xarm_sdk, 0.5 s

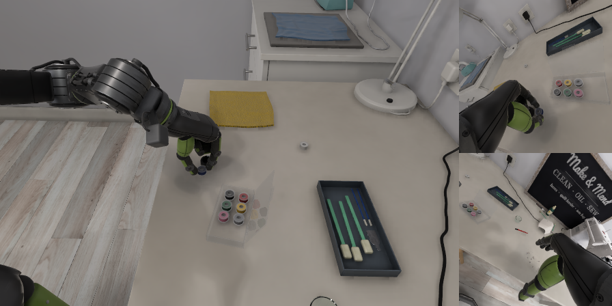R 398 -56 215, 0 0 -100, 100 0 0, 96, tips 15 -12 123, 21 106 124, 4 106 125, -13 107 122, -28 104 102. L 493 309 48, 3 1 -100, -89 -45 -3, 7, tips 15 -30 124, 16 -60 126, 7 -44 69, -10 -41 61, -22 -40 55. Camera 544 -120 465, 0 75 -66, 100 1 2
right.set_servo_cartesian([397.6, -55.6, 215.1, -179.9, 0.1, 89.9])
right.set_gripper_position(850)
right.move_thumb(14.9, -12.0, 123.1)
right.move_index(21.1, 105.6, 124.2)
right.move_middle(3.9, 106.3, 125.3)
right.move_ring(-12.5, 106.7, 121.6)
right.move_little(-28.2, 104.4, 102.2)
left.set_servo_cartesian([493.2, 308.8, 47.9, -178.3, -0.3, -63.5])
left.set_gripper_position(65)
left.move_thumb(14.5, -29.7, 124.1)
left.move_index(15.7, -59.9, 126.0)
left.move_middle(6.6, -44.3, 68.9)
left.move_ring(-10.3, -40.8, 61.0)
left.move_little(-21.7, -40.4, 55.1)

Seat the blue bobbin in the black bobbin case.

right.set_servo_cartesian([397.6, -55.3, 215.1, -179.9, 0.0, 89.9])
left.set_servo_cartesian([498.4, 363.9, 40.6, -179.0, -0.7, -76.4])
left.set_gripper_position(0)
left.move_thumb(16.5, -35.7, 123.1)
left.move_index(16.5, -54.4, 124.5)
left.move_middle(6.5, -44.2, 69.1)
left.move_ring(-10.0, -40.6, 61.3)
left.move_little(-21.4, -40.4, 54.9)
